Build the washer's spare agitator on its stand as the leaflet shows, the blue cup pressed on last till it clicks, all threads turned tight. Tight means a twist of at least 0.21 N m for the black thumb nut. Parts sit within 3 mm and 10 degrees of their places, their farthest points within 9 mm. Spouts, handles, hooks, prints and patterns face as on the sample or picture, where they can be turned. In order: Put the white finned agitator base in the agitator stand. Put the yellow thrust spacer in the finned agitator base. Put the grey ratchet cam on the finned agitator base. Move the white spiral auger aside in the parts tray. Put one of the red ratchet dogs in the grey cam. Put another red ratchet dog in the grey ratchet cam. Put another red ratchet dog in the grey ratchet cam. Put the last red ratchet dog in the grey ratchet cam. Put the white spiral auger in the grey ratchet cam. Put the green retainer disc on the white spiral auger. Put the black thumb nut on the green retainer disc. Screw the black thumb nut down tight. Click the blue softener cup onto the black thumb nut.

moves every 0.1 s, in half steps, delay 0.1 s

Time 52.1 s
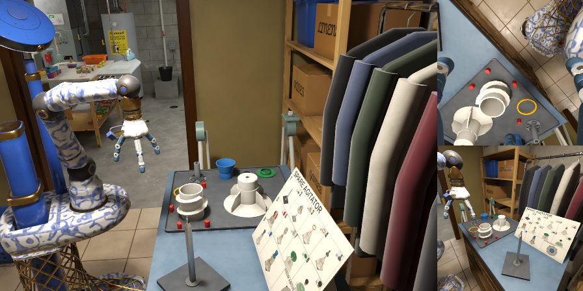C523 R429626525500600500466500594143t500418647i571541647m429541647e351581543

hold
B503498496
B511494486
B522489473
B531484460
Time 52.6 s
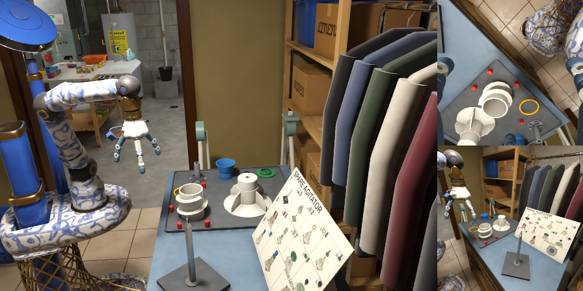C523 R430626522500600500469501595143t500418647i571541647m429541647e352581543

B538479451
B542476446
B543476445
B541477447
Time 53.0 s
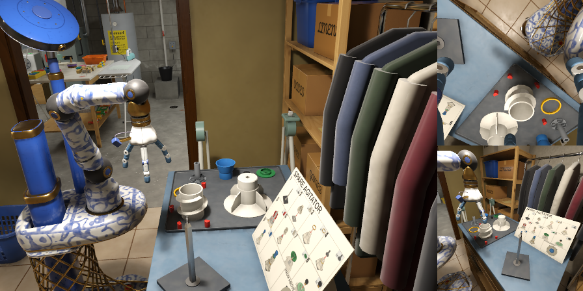C523 R440626506500600500482500598143t500418647i571541647m429541647e365581538

B535480454
B528485464
B518491477
hold
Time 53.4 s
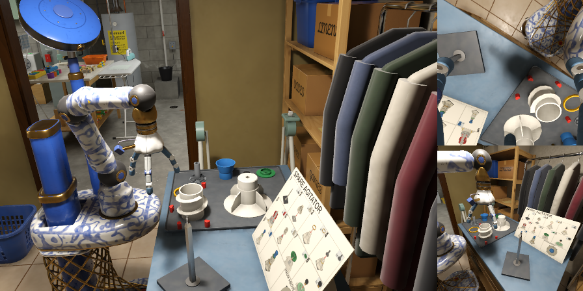C523 R447626491500600500495500600143t500418647i571541647m429541647e377581532

hold
hold
hold
hold
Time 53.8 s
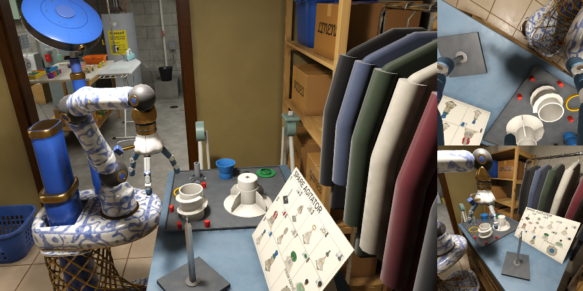C523 R447626491500600500495500600143t500418647i571541647m429541647e378581531

hold
R508504509501506498500t500503500i497499500m503499500
R521510522500514497500t500509500i493496500m507496500
R538520542501526493500t500512500i490494500m510494500
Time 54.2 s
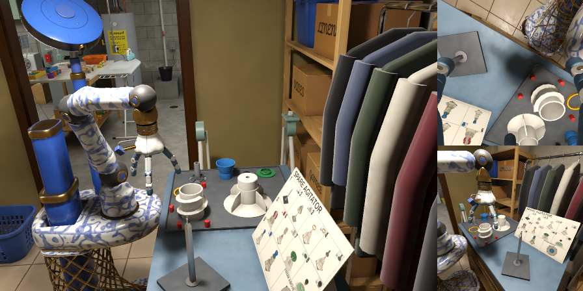C523 R448627492501600500498500600143t500420647i569540647m431540647e379581531

R556528561500538490500t500510500i491494500m509494500
R570536576503546487500t500504501i495497501m505497501
R579540583504552485500t500519503i474485502m526485502
R581542587506554484500t500498499i498499499m502499499
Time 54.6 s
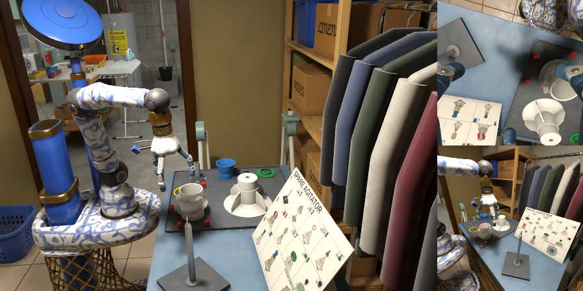C523 R461633505508600500526498596121t500431648i559534648m441534648e382578539

R581544587507556485500t500498498
R582544589508556484500t500493498
R582542589511554483500t500499499m494504499
R582542589512554482500
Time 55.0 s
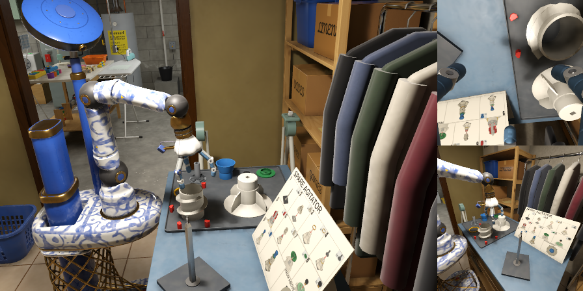C523 R478643523517598499562490578116t500432647i556532647m444532647e390575550

R582542589514554483500
R584544590516554484500
R583544591516554484500
R581544590517552483500
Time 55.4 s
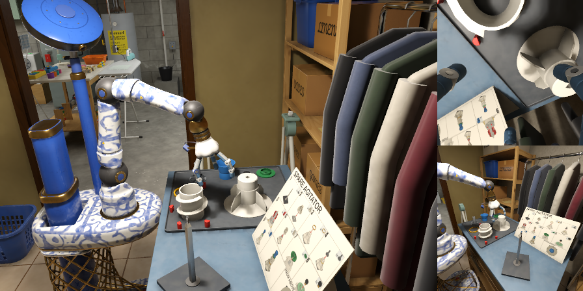C523 R495652541527596499585476547118t500433647i557533646m442534647e400574562

R580542589520550482500
R575538582518546484500e551520570
R568532572517542486500
R548522552515530489500
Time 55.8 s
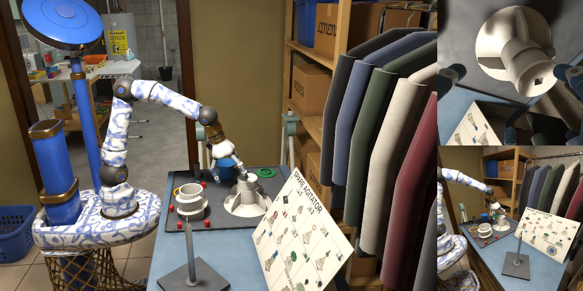C523 R511661558537593498593464511118t500433647i557533646m442534647e411577575

R530514533509518492500
R514506514
R505500507501502498500
hold
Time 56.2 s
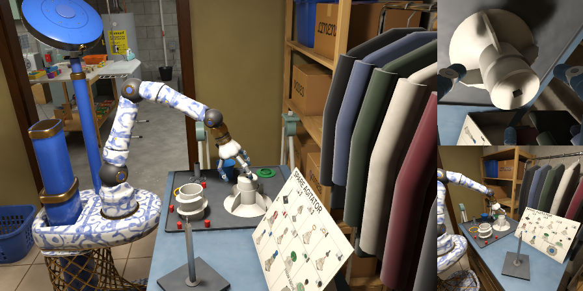C523 R517664564540592499591460498118t500433647i557533646m442534647e416580582

hold
R500510497
R498520496501500498500
R497530495
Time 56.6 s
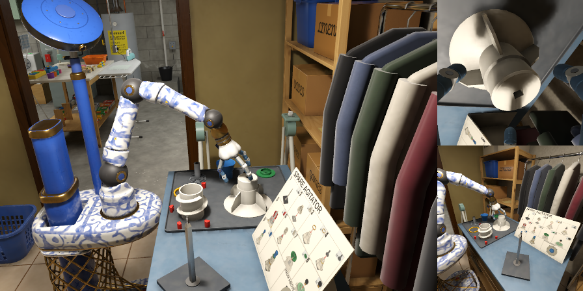C523 R517665563540591499591460498118t500433647i557533646m442534647e417580582

R498534496
R500530497
R500522500
hold
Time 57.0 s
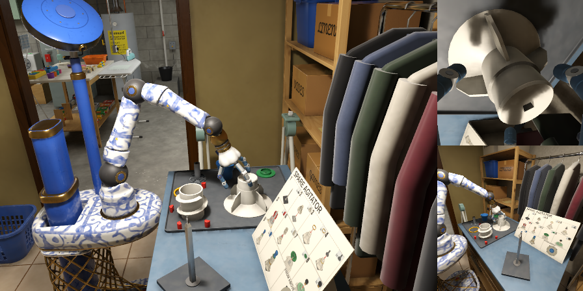C523 R517672563541591499591459498118t500433647i557533646m442534647e419581582

R500502500
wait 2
Ri491495500m509494500
Ri473485500m529483500
Ri475486501m527484500
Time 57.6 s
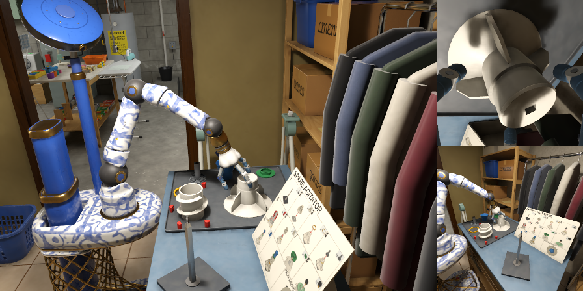C523 R517672563541591499591459498116t500433647i556532646m443533647e419581582

Ri478487501m523487500
Ri476489498m526488497
hold
Rm526491496
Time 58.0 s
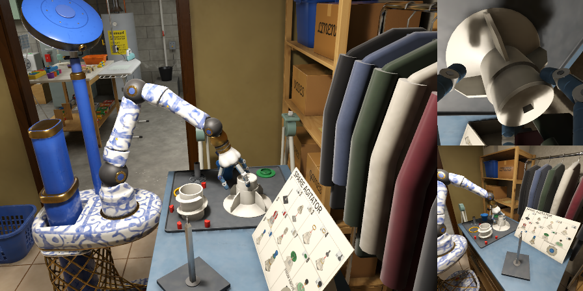C523 R517672563541591499591459498096t500433647i546523648m455522649e419581582

Ri475493497m525493496
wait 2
R498502499
R498490499e503488505
R500474500e505472507
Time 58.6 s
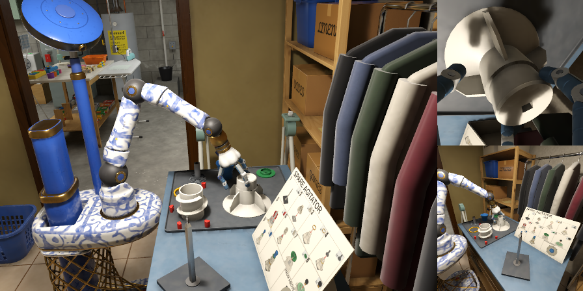C523 R517671563541591499591459498096t500433646i546522648m456521649e419581582

R500456500e500458503
R498444499e494454498
R498440499e493454496
R499448502e496456499
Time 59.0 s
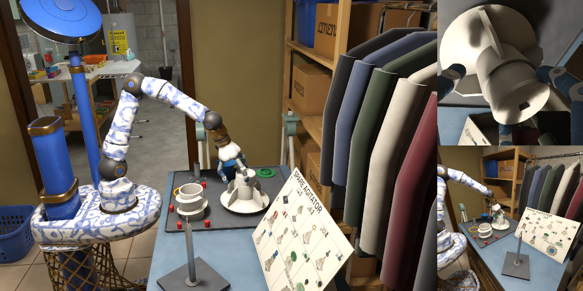C523 R517664563541591499591459498094t500433646i545518649m455517649e419574583

R499454502e498456499
R500456500e498456499
R498456499e498456499
R498456499e498456499
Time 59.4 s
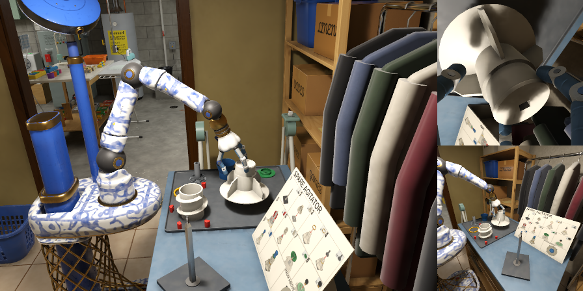C523 R517654563541591499591459498094t500433646i545518649m455517649e418565583

R500454500e498456499
R500458500e500458500
R499468502e503460503
Re503476503
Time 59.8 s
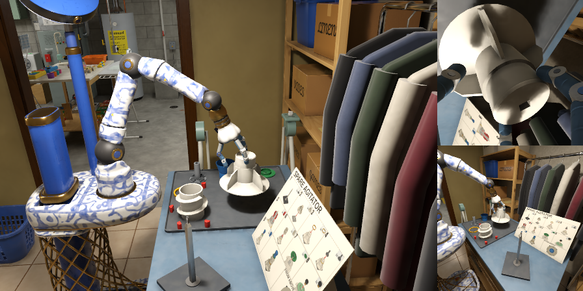C523 R517645563541591499591459498094t500433646i545518649m455517649e419556583

hold
hold
R498494499
hold
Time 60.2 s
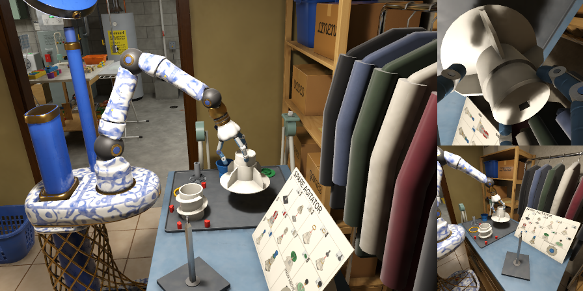C523 R517644563541591499591459498094t500433646i545518649m455517649e419553583

R500494497
R493490489
R485482477
R471468453500502497500
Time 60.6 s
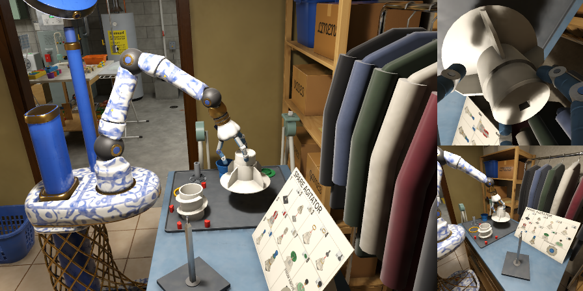C523 R516643562541591499591459498094t500433646i545518649m455517649e419553582

R458454429
R448444413501502498500
R444440407501502498500
R444440405
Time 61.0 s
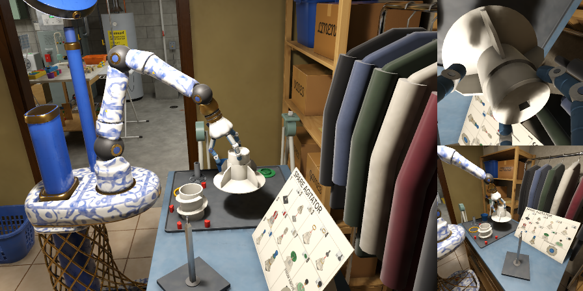C523 R508635549542591499591458497094t500433646i546518649m456517649e410548573

R444440405498504499500
R444440405498504499500
R444438405
R442438403501502498500
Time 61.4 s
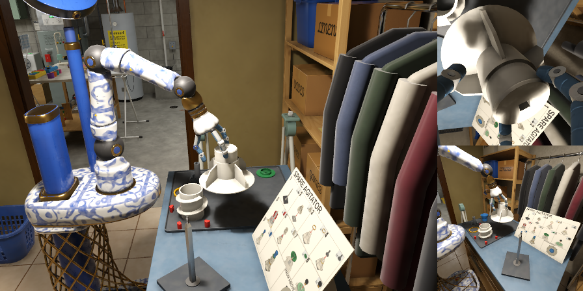C523 R497623530543590499590457495094t500433646i545518649m455517649e395546555

R444438405500502497500
R446440409500502497500
R451444418e469510469
R463458438500502500500e479508478
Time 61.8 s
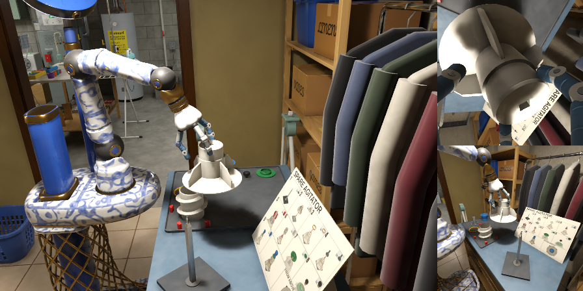C523 R485611511545589499589455494094t500433646i545518649m455517649e383548545

R476472460
R490484481
hold
R500496500
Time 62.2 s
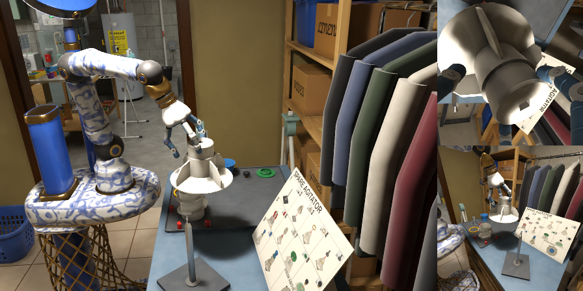C523 R480605501545589499589455494094t500433646i545518649m455517649e380549542

hold
R498496499
R496498486
R493498471
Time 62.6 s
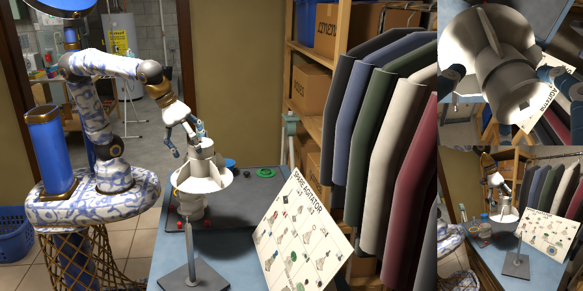C523 R480605501545590499589455494094t500433646i545518649m455517649e380549542

R490498446
R487500425500502500500
R484502412
R483502411
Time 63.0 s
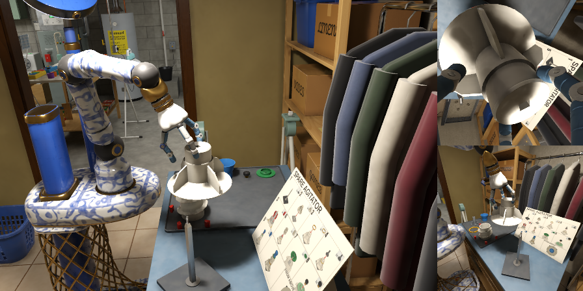C523 R478605491544590499589456493094t500433646i545518649m455517649e382550537

R483500411
R482500412
R482500412499502502500
R483502414
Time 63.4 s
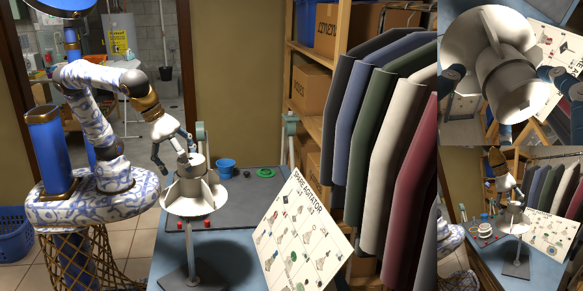C523 R474606472544590499589456493094t500433646i545518649m455517649e382556523

R487510425
R488518439498502499500
R492526465
R496534486
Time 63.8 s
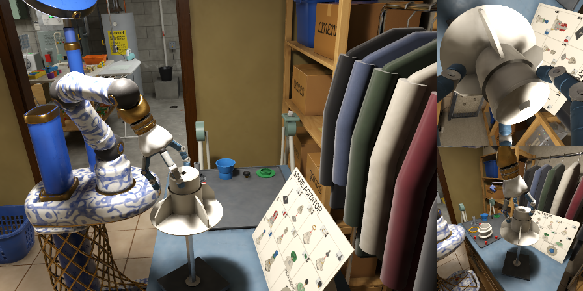C523 R471608456544590499590456492094t500433646i545518649m455517649e384563512

R498550499
R500562500
R499576502e491506492
R499586502e493510489
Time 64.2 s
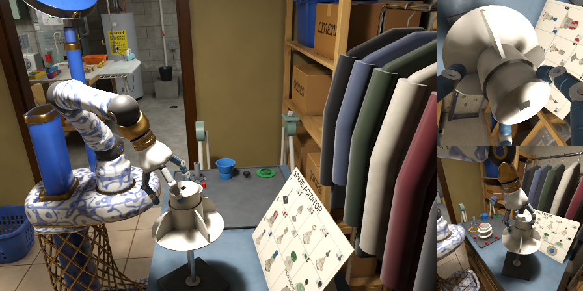C523 R471619454544590498589456492094t500433646i545518649m455517649e382565509

R499590502e493514484
R499592502
R497592500
R497592500
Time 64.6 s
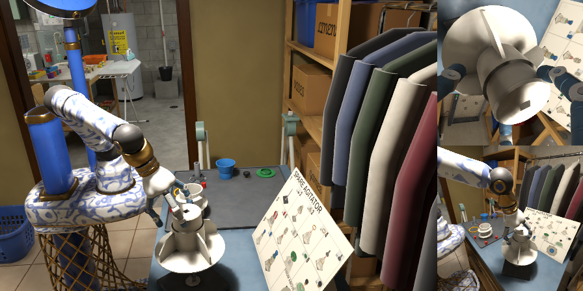C523 R471638455544590498589456492094t500433646i546519649m456517649e381568506

R497592500
R500588500
R500570500
R497548500
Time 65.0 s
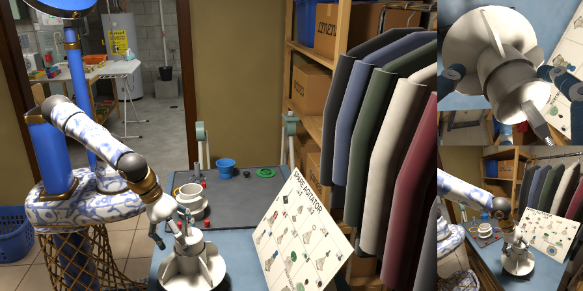C523 R471657454544590498589456492094t500433646i546519649m456518649e380574500

R497530500
R497520500
R500510500
hold
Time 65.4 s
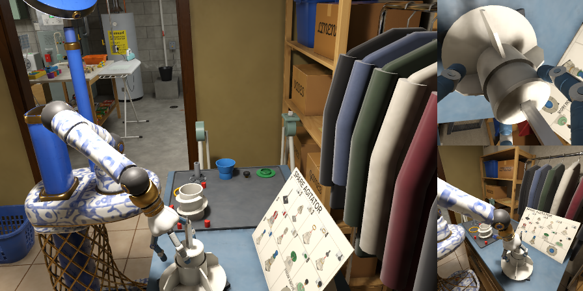C523 R471665454544590498589456492094t500433646i546519649m456518649e381577498

hold
R498502499t500496502i517510500m482510500
Rt500486498i523514497m476514497
Rt500476492i529517493m471517494
